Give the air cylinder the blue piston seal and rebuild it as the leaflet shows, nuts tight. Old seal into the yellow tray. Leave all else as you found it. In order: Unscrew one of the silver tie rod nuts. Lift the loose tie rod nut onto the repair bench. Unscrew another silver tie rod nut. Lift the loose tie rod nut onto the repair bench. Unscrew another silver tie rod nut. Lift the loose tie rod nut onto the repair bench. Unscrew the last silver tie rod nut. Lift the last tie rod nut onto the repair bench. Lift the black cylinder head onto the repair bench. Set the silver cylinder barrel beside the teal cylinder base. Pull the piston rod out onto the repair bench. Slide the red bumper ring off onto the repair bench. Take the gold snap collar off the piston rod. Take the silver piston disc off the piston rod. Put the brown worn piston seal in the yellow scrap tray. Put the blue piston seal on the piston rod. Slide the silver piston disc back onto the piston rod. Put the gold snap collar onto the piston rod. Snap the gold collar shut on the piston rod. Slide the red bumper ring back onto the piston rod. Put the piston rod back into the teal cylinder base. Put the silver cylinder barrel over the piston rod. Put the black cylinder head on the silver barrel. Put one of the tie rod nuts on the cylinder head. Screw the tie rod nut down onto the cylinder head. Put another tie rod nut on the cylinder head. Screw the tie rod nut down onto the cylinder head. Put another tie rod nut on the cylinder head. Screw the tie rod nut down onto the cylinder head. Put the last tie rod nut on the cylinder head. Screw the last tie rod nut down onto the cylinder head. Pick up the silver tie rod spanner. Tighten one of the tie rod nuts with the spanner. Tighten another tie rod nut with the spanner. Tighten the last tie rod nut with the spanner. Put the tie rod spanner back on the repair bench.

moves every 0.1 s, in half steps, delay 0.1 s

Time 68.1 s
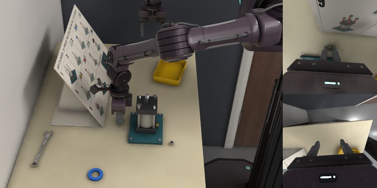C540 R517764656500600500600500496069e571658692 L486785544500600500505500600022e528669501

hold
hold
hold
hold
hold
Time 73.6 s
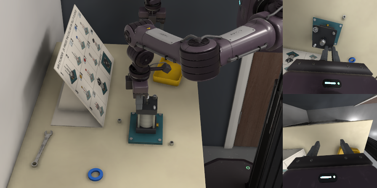C540 R517765657500600500600500496069e571658692 L504752529499600500510500401012e542660470

hold
hold
L503500501500508500500
L503500501500546500500e495488507
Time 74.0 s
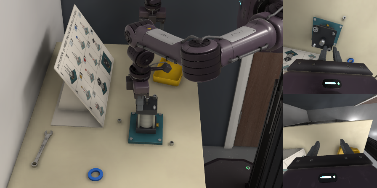C540 R517764656500600500600500496069e571658692 L504752528499600500511500401020e542659469

L502498499500588500500
L502498499500606500500
L504500498500608500500e493482513
L502498499500608500500
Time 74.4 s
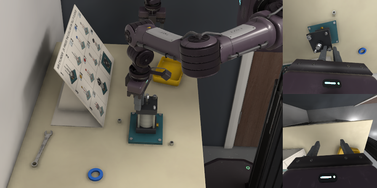C540 R517765656500600500600500496069e571658692 L504752529500600500457500410020e541657470

L502498499500610500500
L504500498500610500500
L504498498501608502500e494478514
L504498498501608502500
